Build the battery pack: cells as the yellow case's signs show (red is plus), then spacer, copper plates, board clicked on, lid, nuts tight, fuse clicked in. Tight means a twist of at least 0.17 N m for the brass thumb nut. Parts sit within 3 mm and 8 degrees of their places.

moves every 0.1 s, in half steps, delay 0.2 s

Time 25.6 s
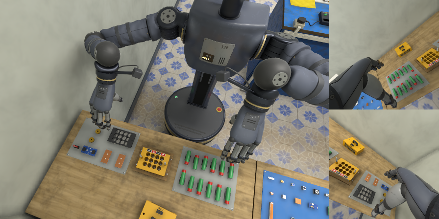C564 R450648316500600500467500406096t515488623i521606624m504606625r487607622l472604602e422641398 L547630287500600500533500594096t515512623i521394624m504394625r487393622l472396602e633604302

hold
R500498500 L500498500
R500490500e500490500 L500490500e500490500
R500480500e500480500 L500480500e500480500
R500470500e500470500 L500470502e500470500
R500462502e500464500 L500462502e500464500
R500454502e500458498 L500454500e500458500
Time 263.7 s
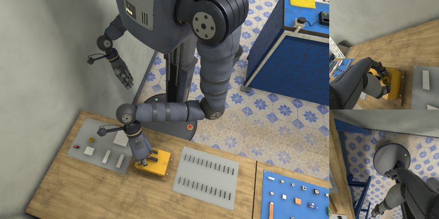C564 R449694380561537430479593531096t515488623i521606624m504606625r487607622l472604602e473629467 L471686285500600500461500592022t515473624i523436626m506435625r490459566l479461559e541647322

L502500498500504500500i500506500m500505500
L500500500500504500500i500501499m500505500
L500500502500506500500m500505500
L500500502500510500500t501496499i500505499m500501499
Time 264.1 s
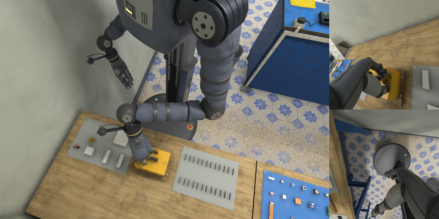C564 R449694380561537430479593531096t515488623i521606624m504606625r487607622l472604602e473629467 L472686285500600500463500593019t515474624i524440626m506440625r490459566l479461559e542646321

L500500500500538500500t501491499i499508499m500503498r500500498l500500498
L500500500500582500500t501489498i499508498m500504497r500500497e583462445
L500500500500612500500t500490498r500500497l501500497
L500502502500620502500t500489497i498508497m499506498r500500497e605414409
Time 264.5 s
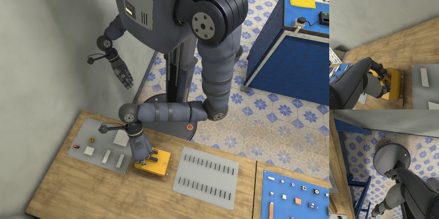C564 R448694380562537430479593531096t515488623i521606624m504606625r487607622l472604602e472629467 L471686285501600500494500600017t515473624i524442626m506441625r490459564l478460558e551643316

L500500502502620502500t500487497i498509497r500500497l501499498
L502500502502620500500t500486496i498510497m500507497r500500497l500500498
L502500502500614500500m500507497r500500497l500500498
L504502501502604502500l500500498
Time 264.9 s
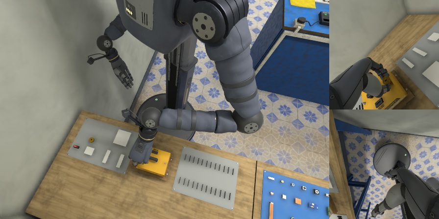C564 R449694380561537430479593531096t515488623i521606624m504606625r487607622l472604602e473629467 L471686285501600500573499568016t516472624i525441626m506441625r490460561l479460555e568624296

L504502499502590502500i497511496r500499497l500499498
L506500497500554502500l500499498
L506500497500520500500
hold
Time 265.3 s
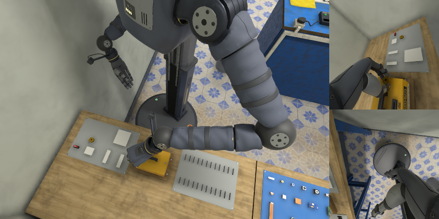C564 R448694380561537430479593531096t515488623i521606624m504606625r487607622l472604602e473629467 L471686286500600500599500516015t515471624i524441626m506441625r490459558l478459553e570608283

Li498512496r500499499l500499499
L502500500500500500500
hold
hold
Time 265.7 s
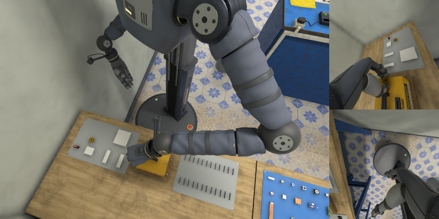C564 R448694380561537430479593531096t515488623i521606624m504606625r487607622l472604602e473629467 L471686286500600500599500512015t515471624i525441626m506440626r490458557l478458551e570608282

hold
L504500499500492498500t501489498i497510497m500507497r500499499
L504502499500478498500t500496499i499504499m500503499r500499500
L504502499502446498500t500501500i500499500m500499500r500501500
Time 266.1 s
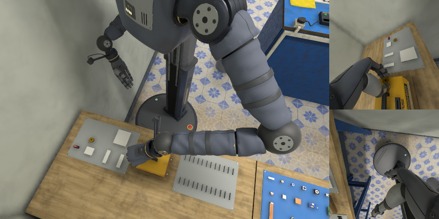C564 R448694380562537430479593531096t515488623i521606624m504606625r487607622l472604602e473629467 L471686286500600500599500513016t515471624i525441626m506440626r490458556l478458551e570608283

L504502499500416498500t500502500i500498500m500499500r500501500
L504502497498394500500t501503500i500497500m500498500
L501502496498382500500t501504500i500497499m500498499
L501500496498376500500t500504500i500491499m500494499r500501502l500501503e434610602
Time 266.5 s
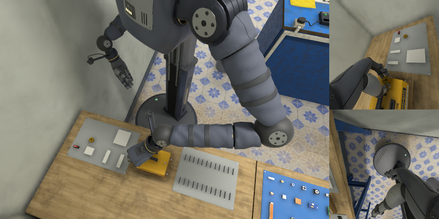C564 R449694380561537430479593531096t515488623i521606624m504606625r487607622l472604602e473629467 L471686286500600500585499553020t514473624i525438627m506437626r490458556l478458551e570621295

L500498498500374498500t500501500i499492499m500494499r500501506
L500498498500374498500t500499500i499496500m500497500r500501505l501502506e388588595
L500500500500374498500i499501500l501501503
L500500500498404498500r500500502l500500503
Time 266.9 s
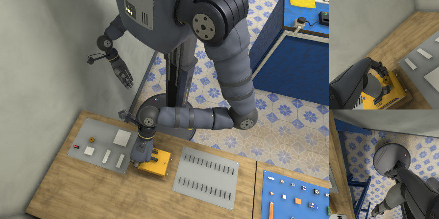C564 R449694380561537430479593531096t515488623i521606624m504606625r487607622l472604602e473629467 L472686285499600501514499599031t515476624i524430626m506431625r490460560l478459554e554642315

L500500502498452498500r500500502l500500502
hold
L502500500r500500502
Li500502500m500501500r500500503l501501502
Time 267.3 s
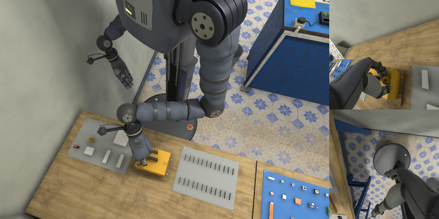C564 R448694380562537430479593531096t515488623i521606624m504606625r487607622l472604602e473629467 L471686285500600500461500592029t515475624i524431626m506431625r490460563l478460558e541647324

Lt500496500i500506500m500505500
L500500500500502500500m500505500
L500500500t500496500i500506500m500506500
L502500500500502500500t500501500i500506500m500506500
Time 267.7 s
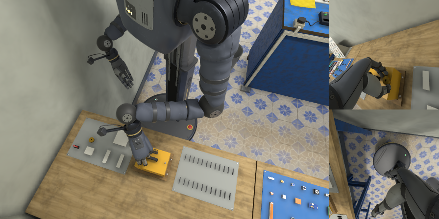C564 R448694380561537430479593531096t515488623i521606624m504606625r487607622l472604602e473629467 L471686285500600500461500592022t515473624i524436626m506435626r491460566l479461560e541647324

L502500500500504500500i500506500m500506500
Lt500499500i500502500m500501500
L500500500502506500500t501492498i499503498m500501498r500500499l500500499
L498500502502510500500t501486497i499505498m500503498r500500497l500500497
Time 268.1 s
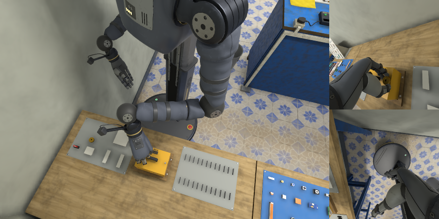C564 R449694380561537430479593531096t515488623i521606624m504606625r487607622l472604602e473629467 L472686285500600500463500593019t515474624i524441626m506440626r491460566l479461560e542647324

L500500500500540500500t501484496i498507497m499506497e541482470
L500500498500582500500i498508497r500500497l501500497
L502500498500610500500r500500497l501499497e609436418
L502500500500620500500
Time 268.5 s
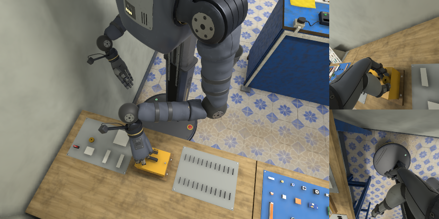C564 R448694380562537430479593531096t515488623i521606624m504606625r487607622l472604602e473629467 L471686285500600500484500599016t515471624i524440626m506440625r491460563l479461557e551643317

L502500500500622502500t500486496r499500497l500500498
L500500500502622502500l500500498e570388395
L502500500502616500500r500499497l500500498
L502500500502604500500
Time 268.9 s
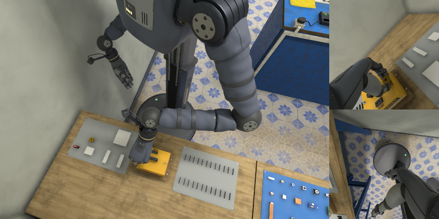C564 R449694380561537430479593531096t515488623i521606624m504606625r487607622l472604602e472629467 L471686285501600500565500576016t516471624i524439626m506440625r490460560l479460554e569624297

L502500500502590502500t499487496i499509497r500499498l500499498
L504498497500554502500
L504498497500520502500
Lr499499499l500499499
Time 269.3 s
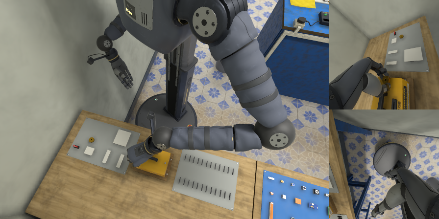C564 R448694380561537430479593531096t515488623i521606624m504606625r487607622l472604602e473629467 L471686285501600500599499514016t515470624i524439626m505440625r490459557l479459552e570609283

hold
L502500500
hold
hold
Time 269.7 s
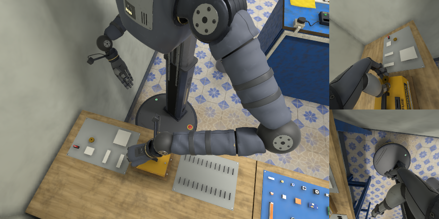C564 R448694380561537430479593531096t515488623i521606624m504606625r487607622l472604602e473629467 L471686286500600500599500512016t515470624i524439626m505439625r490458556l478458551e570608283

hold
L502500500500492500500t499490498i498508498r500499500
L502500500500480500500t500496499i499504499m500502499
L502500500500448498500t500501500i500499500m500499500r500501500
L502500500500416498500t501502500i500498500m500498500r500501500
